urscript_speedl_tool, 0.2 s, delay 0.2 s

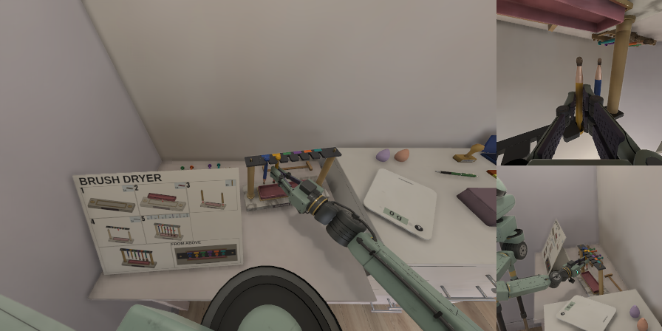R 98 413 382, -61 1 79, -79 1 -61, 10. Base. Camera 564, 0 71 71, 100 0 0

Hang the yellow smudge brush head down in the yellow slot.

speedl(in_tool([0.004, -0.002, 0.001, 0.00, 0.00, 0.00]), a=5)
rq_move(208)
set_base([0.000, 0.000, 0.00])
